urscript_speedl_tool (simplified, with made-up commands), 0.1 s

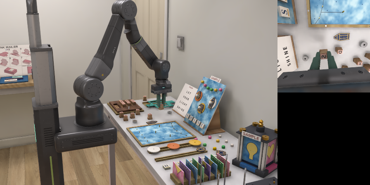R 125 566 1678, 0 100 0, -90 0 -43, 19. Base. Camera 653, 0 28 96, 100 1 0

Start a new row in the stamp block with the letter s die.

speedl(in_tool([-0.103, 0.116, -0.019, 0.02, 0.01, 1.70]), a=5)
rq_move(255)
set_base([0.000, 0.000, 0.00])
